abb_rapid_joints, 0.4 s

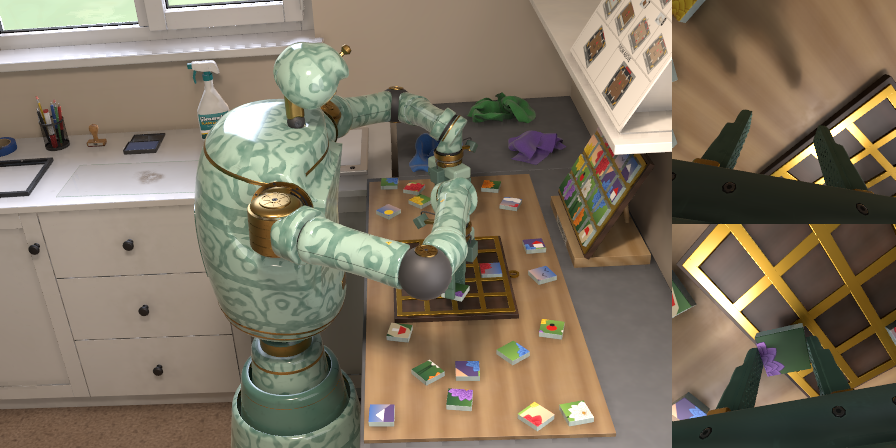R joints 96 31 -92 117 -129 107 -107, 406 -93 72, 0 -1 -100, 36 93 -1, 46. L joints 74 60 -66 129 123 -121 -35, 389 245 76, 0 -2 -100, 61 -79 2, 64. Torso joints 292. Base. Camera 433 -1594 1099, -15 85 -50, 99 13 -8
T_ROB_R: MoveAbsJ [95.9,30.8,-92.2,117.3,-128.6,107.5,-106.7], vmax, fine, tool0;
T_ROB_R: g_MoveTo 45.7;
T_ROB_L: MoveAbsJ [73.8,59.6,-66.2,128.9,123.1,-121.3,-35.0], vmax, fine, tool0;
T_ROB_L: g_MoveTo 63.7;
Set_torso [291.8];
Set_base [0.0,0.0,0.0];

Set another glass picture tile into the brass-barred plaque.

T_ROB_R: MoveAbsJ [95.5,10.0,-92.3,112.7,-129.0,108.0,-103.5], vmax, fine, tool0;
T_ROB_R: g_MoveTo 43.3;
T_ROB_L: MoveAbsJ [64.9,84.2,-60.5,133.9,119.0,-106.9,-43.7], vmax, fine, tool0;
Set_base [0.2,0.1,0.0];
